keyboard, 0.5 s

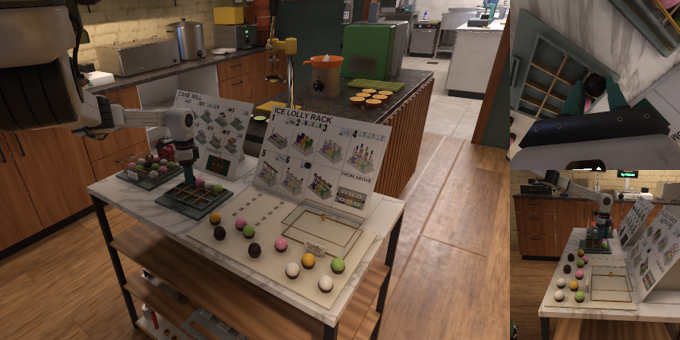R -265 590 1056, 0 100 0, -18 0 98, 40. Base. Camera 1450, -2 47 88, 100 4 0

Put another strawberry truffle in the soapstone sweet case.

> d27 r36 s32 z6
